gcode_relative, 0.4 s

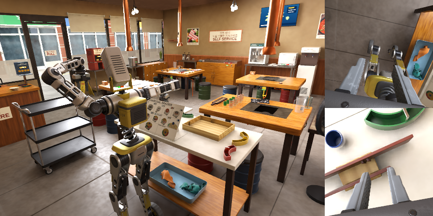R 233 -687 155, -6 -38 -92, -99 15 1, 29. L 313 140 456, 0 0 -100, 0 -100 0, 46. Base. Camera -1083 805 798, 64 -69 -33, -74 -67 -3

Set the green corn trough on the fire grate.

T1 G91 G1 X-76.4 Y-64.2 Z-18.7 A3.1 B-0.9 C7.8 S28.5
